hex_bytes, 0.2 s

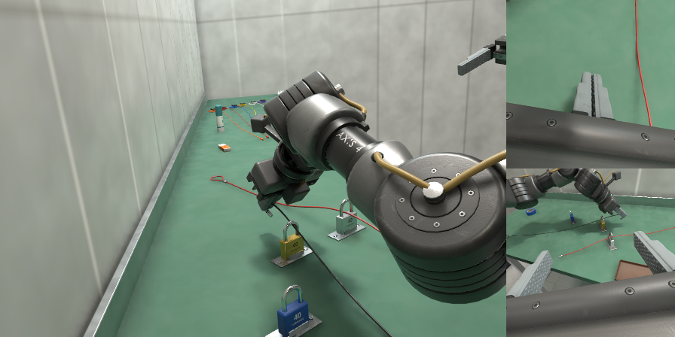R 402 113 766, -86 30 -41, -46 -11 88, 110. L 0 302 730, -35 72 60, 86 0 51, 2. Camera 1215, -3 31 95, 100 8 0

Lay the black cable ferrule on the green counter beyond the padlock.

80080080180080080000091A7649777F2887803FCD
